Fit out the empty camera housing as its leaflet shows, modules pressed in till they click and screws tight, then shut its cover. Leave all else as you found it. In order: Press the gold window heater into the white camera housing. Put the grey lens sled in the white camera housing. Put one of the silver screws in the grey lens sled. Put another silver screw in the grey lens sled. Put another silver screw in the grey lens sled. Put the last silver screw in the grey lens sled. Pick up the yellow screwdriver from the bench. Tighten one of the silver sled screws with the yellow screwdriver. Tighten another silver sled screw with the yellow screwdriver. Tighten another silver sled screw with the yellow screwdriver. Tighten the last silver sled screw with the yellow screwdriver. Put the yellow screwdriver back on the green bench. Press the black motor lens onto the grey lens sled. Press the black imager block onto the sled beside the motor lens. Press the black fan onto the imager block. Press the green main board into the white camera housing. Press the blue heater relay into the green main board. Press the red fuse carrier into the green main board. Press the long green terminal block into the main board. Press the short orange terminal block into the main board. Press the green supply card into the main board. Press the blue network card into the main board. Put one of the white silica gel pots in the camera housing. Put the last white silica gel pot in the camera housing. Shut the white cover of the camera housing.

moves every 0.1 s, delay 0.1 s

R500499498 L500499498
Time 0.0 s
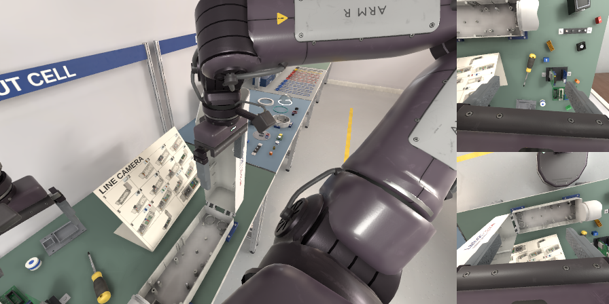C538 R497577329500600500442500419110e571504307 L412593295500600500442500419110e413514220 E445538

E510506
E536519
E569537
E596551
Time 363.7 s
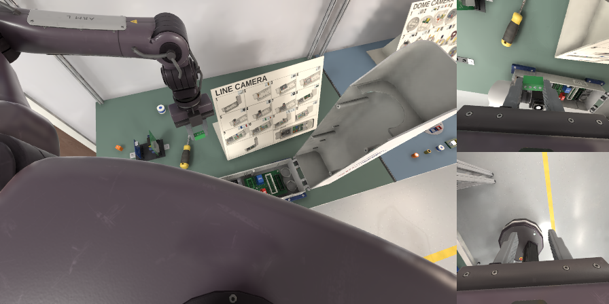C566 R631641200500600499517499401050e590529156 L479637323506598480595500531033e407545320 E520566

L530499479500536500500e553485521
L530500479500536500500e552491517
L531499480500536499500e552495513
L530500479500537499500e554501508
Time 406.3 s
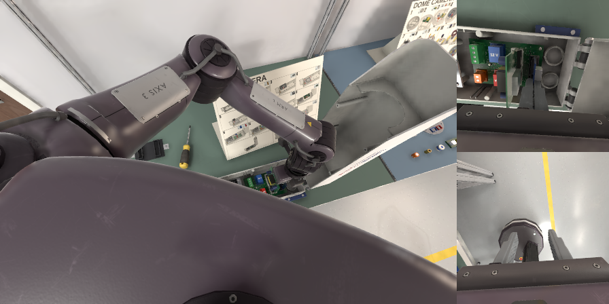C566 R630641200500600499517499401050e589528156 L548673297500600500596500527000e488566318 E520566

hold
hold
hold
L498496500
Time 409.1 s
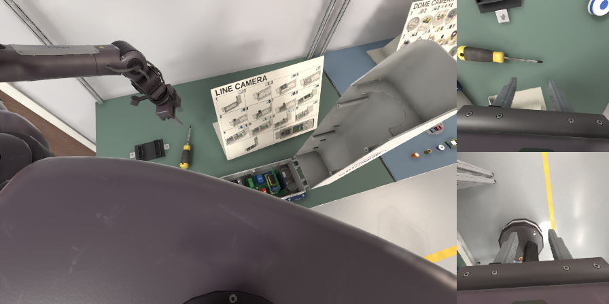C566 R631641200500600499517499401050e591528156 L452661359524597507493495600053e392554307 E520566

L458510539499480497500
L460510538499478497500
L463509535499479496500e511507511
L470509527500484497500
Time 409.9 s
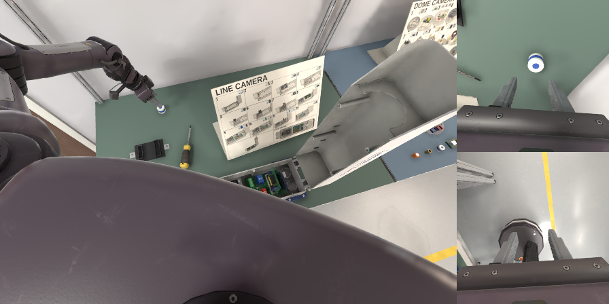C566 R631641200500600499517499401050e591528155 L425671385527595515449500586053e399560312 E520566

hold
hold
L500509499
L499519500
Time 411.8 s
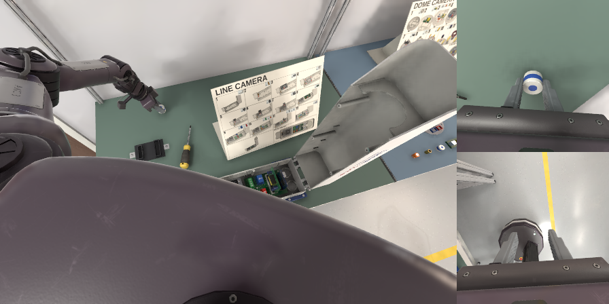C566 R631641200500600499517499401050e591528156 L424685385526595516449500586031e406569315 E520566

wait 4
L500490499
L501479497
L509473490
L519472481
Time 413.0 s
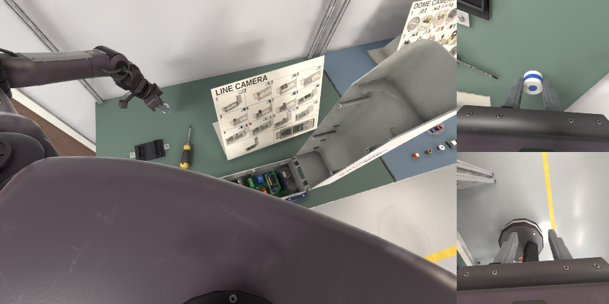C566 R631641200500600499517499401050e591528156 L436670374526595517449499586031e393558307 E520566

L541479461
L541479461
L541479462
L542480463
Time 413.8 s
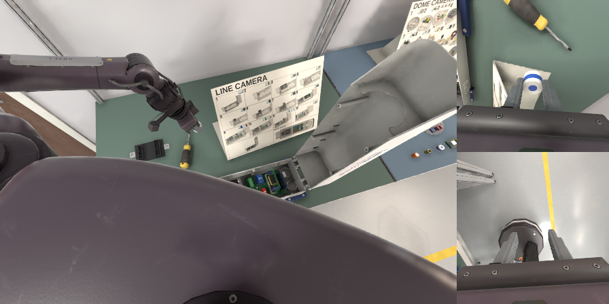C566 R631641201500600499517499401050e591528156 L475652341526595516449499586031e392555307 E520566

L551493471e538510531
L552494472e545510532
L553495474e552509531
L553497475
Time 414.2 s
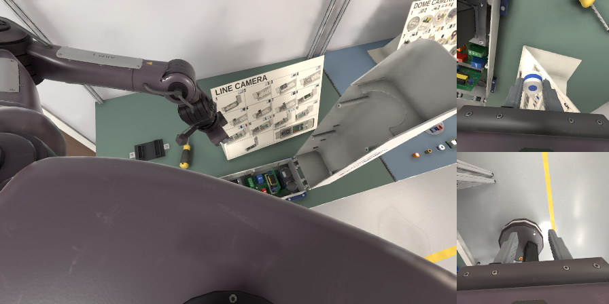C566 R631641200500600499517499401050e590528156 L497649328526595516449500586031e408559320 E520566

L553501477
L554504479
L554509482e561513508
L554513484e561513501
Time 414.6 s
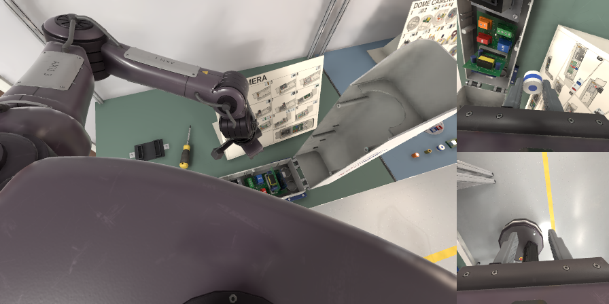C566 R630641200500600499517499401050e590528156 L522649318526595516449499586031e435565329 E520566

L554516486e558514495
L552518488e554514490
L545520490e545514487
L535523492e535515485
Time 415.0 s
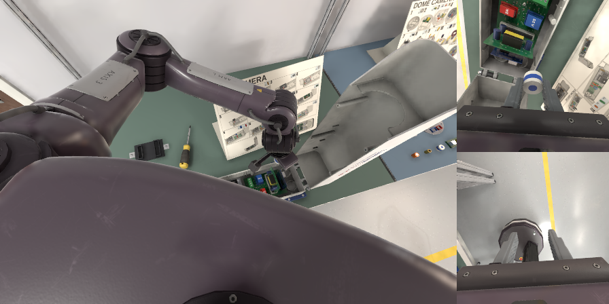C566 R630641200500600499517499401050e590528156 L546657311526595516449500586031e461571327 E520566

L519525496e521513488
L505527499e508511492
L498527501e503511494
L498526501e503511494
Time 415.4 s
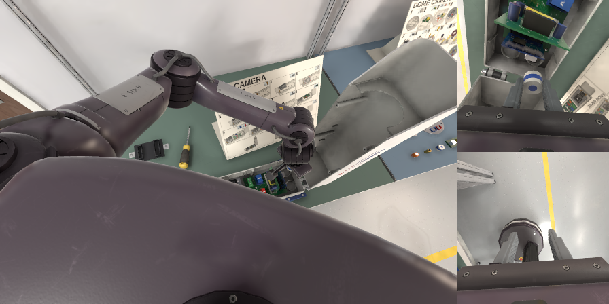C566 R630641200500600499517499401050e589528156 L556669309526595516449499586031e471577322 E520566

L498524500e504511493
L499519499e503508494
L499510499
hold
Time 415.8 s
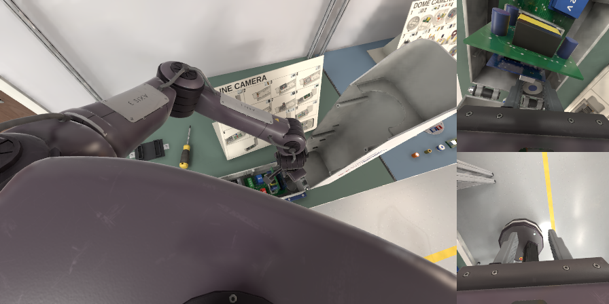C566 R630641200500600499517499401050e590528156 L557679309526595516449500586031e473581319 E520566

hold
hold
hold
L498499500
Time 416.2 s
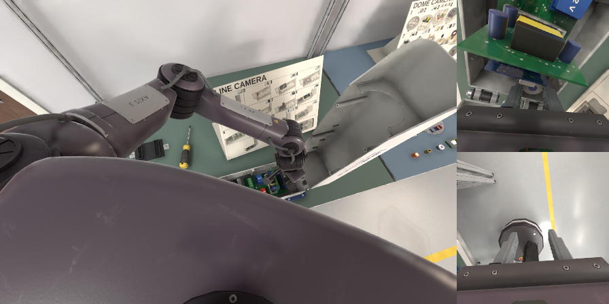C566 R630641200500600499517499401050e590528156 L557680309526595516449500586031e472581319 E520566

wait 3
L498500499
L498502499
L498504499
L499504500
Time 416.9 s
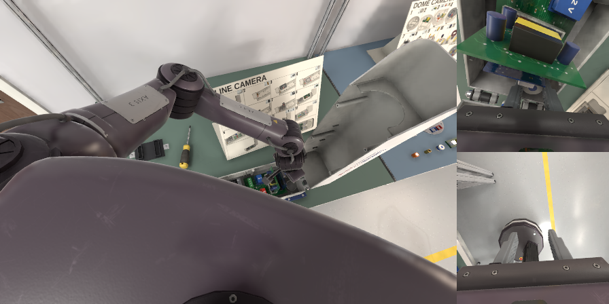C566 R630641200500600499517499401050e590528156 L556680310526595516449500586031e472581319 E520566

L499504500
L498504499
L498504499
L499505500
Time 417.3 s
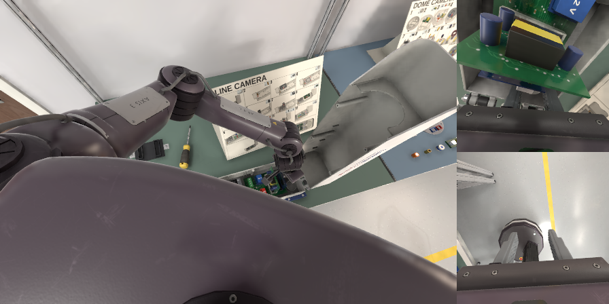C566 R630641200500600499517500401050e590528156 L556682310526595516449500586031e472582319 E520566

L500504499
L499504499
L499503500
hold
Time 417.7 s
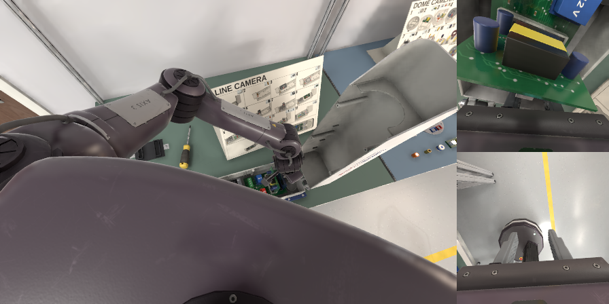C566 R630641201500600499517499401050e590528156 L556684310526595516449500586031e473583318 E520566

hold
L499501500
hold
hold
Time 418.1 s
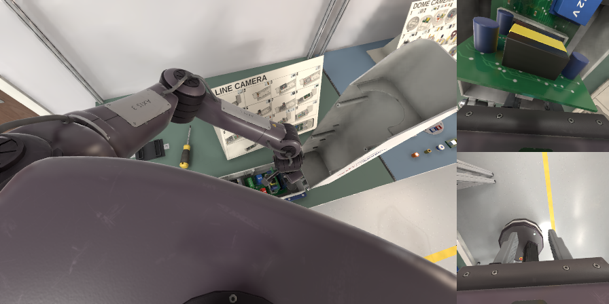C566 R630641201500600499517500401050e590528156 L556684310526595516449500586031e473583318 E520566

hold
L499499499
hold
hold
hold
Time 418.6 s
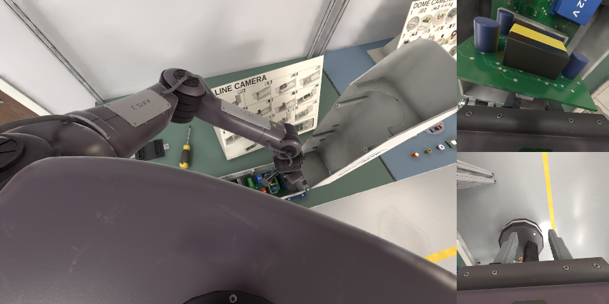C566 R630641201500600499517499401050e590528156 L556684310526595516449500586031e473583318 E520566

L499499500500500500510
L499499500500500500504
hold
hold
L498496499
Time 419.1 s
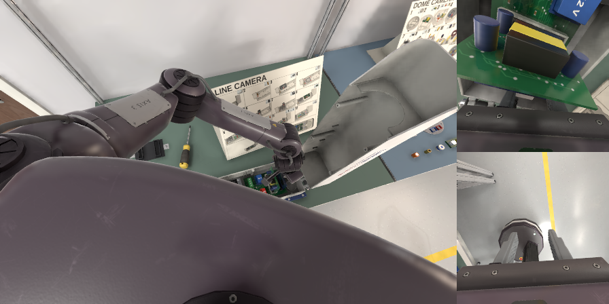C566 R630641200500600499517499401050e590528156 L556684310526595516449499586037e473583318 E520566

L498489499500500499500
L499479500
L499467500
L496460498500500500505e497483510
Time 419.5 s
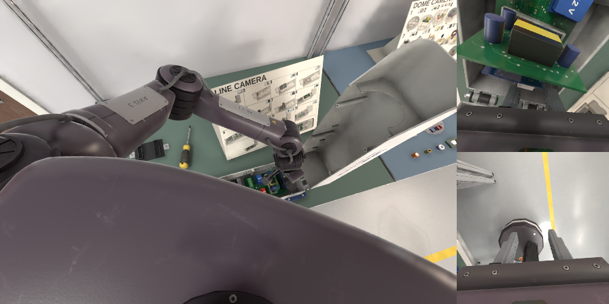C566 R630641200500600499517499401050e589528156 L556679310527595516449500586035e471582320 E520566

L492459495
L483460489500500500517
L470464481
L463469476500500501518e481490509
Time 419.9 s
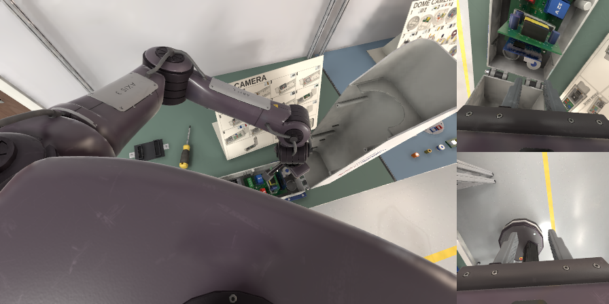C566 R630641200500600499517500401050e589528156 L552661307527595516449500586035e466575324 E520566

L463474476e485490507
L469478480
L477484485
L486491491e498490504
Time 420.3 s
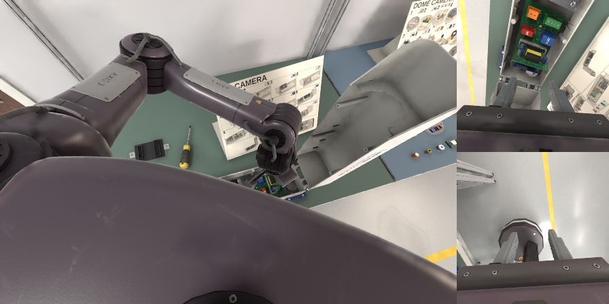C566 R630641200500600499517499401050e590528156 L538649298527595516449500586053e459571328 E520566

L493496496500500500500e502491502
hold
hold
hold
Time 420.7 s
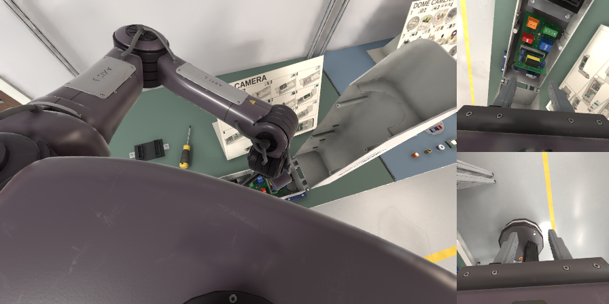C566 R630641201500600499517500401050e590528156 L534647296527595516449500586053e458568329 E520566

hold
B499498501
L499500499 B499494503
B498490506
B498487508
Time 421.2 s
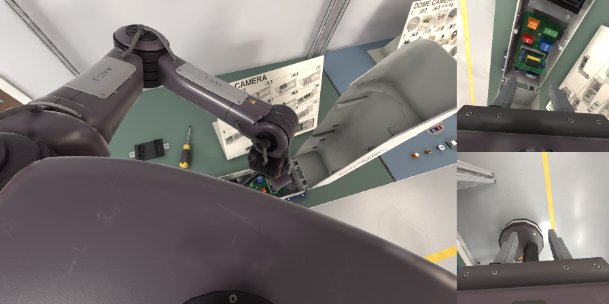C566 R630641200500600499517499401050e591528156 L535647295527595516449500586053e459568328 E520566

B497484509
B496480510
B496477513
B496474515
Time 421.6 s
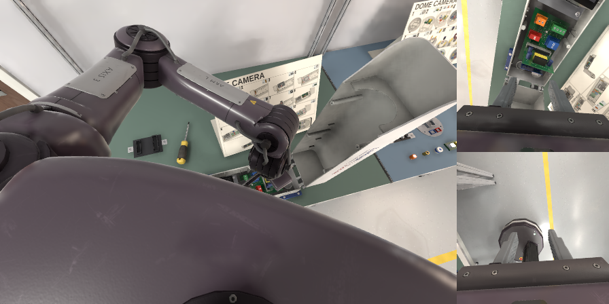C566 R630641200500600499517499401050e590528156 L535647295527595516449500586053e458568328 E520566

B495471516
B494468518
B494466520
B494463521
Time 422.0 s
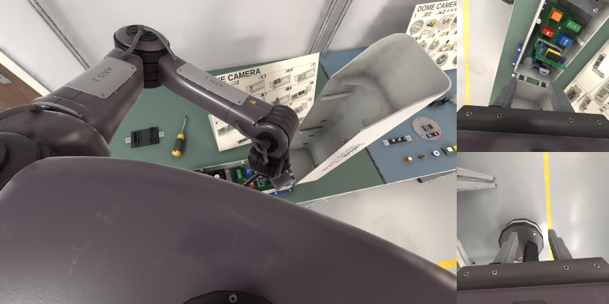C566 R630641200500600499517499401050e590528156 L535647295527595516449500586053e458568328 E520566

B493460522
B493457524
B492455525
B492454526
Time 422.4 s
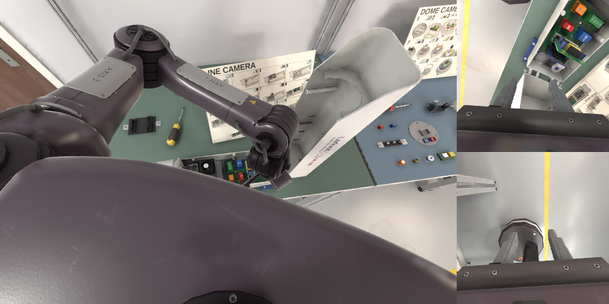C566 R630641200500600499517499401050e590528156 L535647295527595516449500586053e458568329 E520566

B492452528
B492449529
B491447529
B491446530
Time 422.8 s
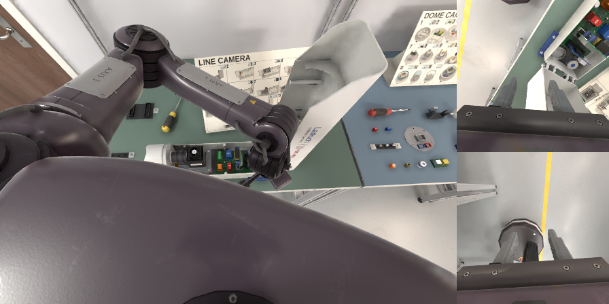C566 R630641200500600499517499401050e590528156 L535647296527595516449500586053e458568329 E520566

B491445531
B491444532
B491443532
B491443532
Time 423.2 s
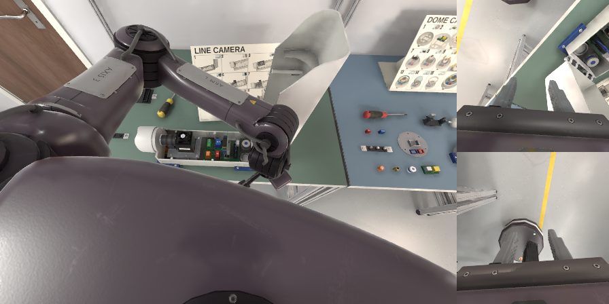C566 R630641201500600500517500401050e590528156 L534647296527595516449500586053e458568329 E520566

B491442533
B491441533
B490442533
B490442533
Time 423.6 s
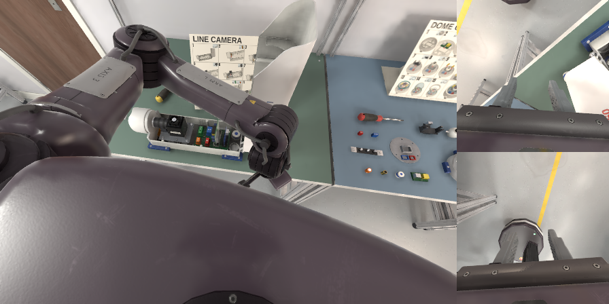C566 R630641201500600499517499401050e590528156 L534647296527595516449500586053e458568329 E520566

B491442533
B491442532
B491443532
B491444531
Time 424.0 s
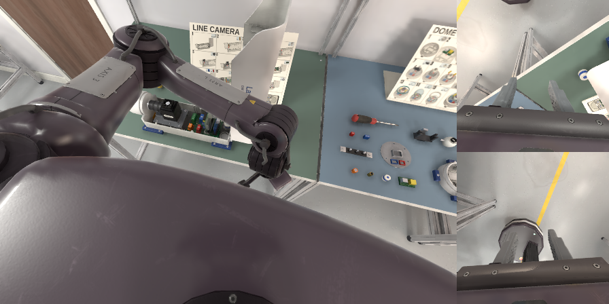C566 R630641201500600499517500401050e590528156 L534647296527595516449500586053e458568329 E520566

B491446530
B491447530
B491448530
B492450528
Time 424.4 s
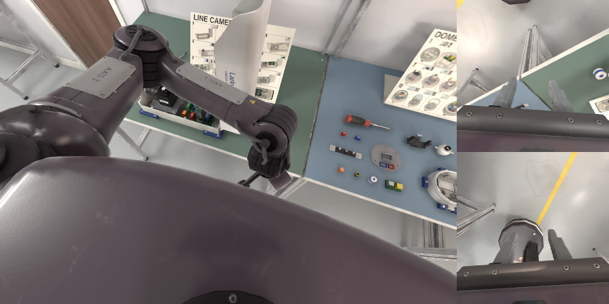C566 R630641201500600499517500401050e590528156 L534647296527595516449500586053e457568329 E520566

B492452527
B492454526
B493456525
B493458524
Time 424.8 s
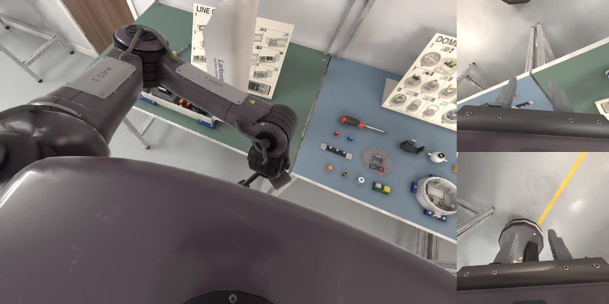C566 R630641201500600499517500401050e590528156 L534647296527595516449500586053e457568329 E520566

B493461522
B494464520
B494466519
B494469518
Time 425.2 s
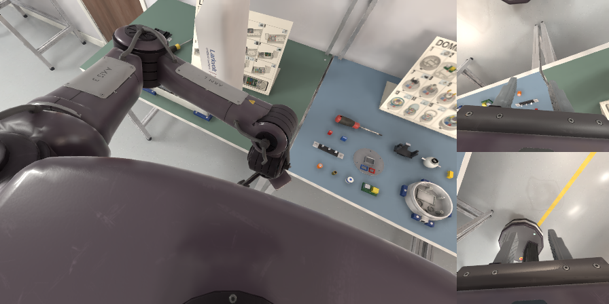C566 R630641201500600499517500401050e589528156 L534647296527595516449500586053e457568329 E520566

B495472516
B496475514
B496478512
B496482510
